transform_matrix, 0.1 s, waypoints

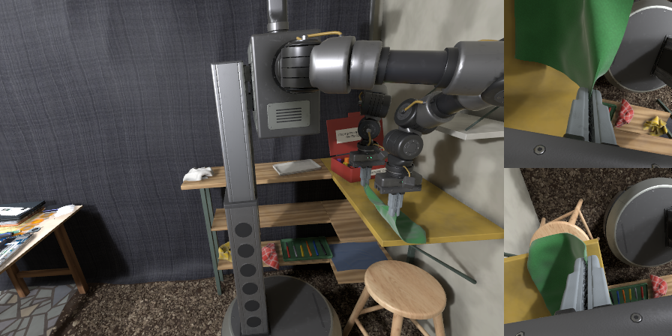R 342 -228 116, 0 0 -100, -100 3 0, 3. L 349 -16 116, 0 0 -100, -100 4 0, 3. Base. Camera -72 -891 548, 0 93 -36, 100 -4 -8
right matrix: -0.031 -1.000 0.001 0.342 -1.000 0.031 -0.003 -0.228 0.003 -0.001 -1.000 0.116; gripper: 0.003
left matrix: -0.037 -0.999 0.001 0.349 -0.999 0.037 -0.002 -0.016 0.002 -0.001 -1.000 0.116; gripper: 0.003
base: 0.000 0.000 0.000

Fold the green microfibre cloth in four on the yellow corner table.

right matrix: -0.032 -0.999 0.001 0.348 -0.999 0.032 -0.003 -0.229 0.003 -0.001 -1.000 0.113; gripper: 0.001
left matrix: -0.038 -0.999 0.001 0.355 -0.999 0.038 -0.002 -0.016 0.002 -0.001 -1.000 0.113; gripper: 0.002
base: 0.000 0.000 -0.001
